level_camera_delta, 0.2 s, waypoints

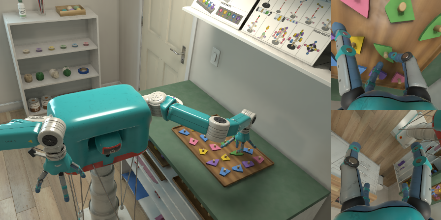R -278 772 650, 0 100 0, 87 0 49, 126, tips 0 -73 123, 72 0 123, 0 72 123, -72 0 123. L 496 1045 1191, 0 100 1, -7 -1 100, 21, tips 0 17 123, 93 0 111, 0 -17 123, -94 0 110. Base. Camera 1094, 5 57 82, 100 -9 0

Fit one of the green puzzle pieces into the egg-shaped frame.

R500500500i500500500m500500500r500500500 L500505499500500500499i503500497m500500500r498500498 B500500500
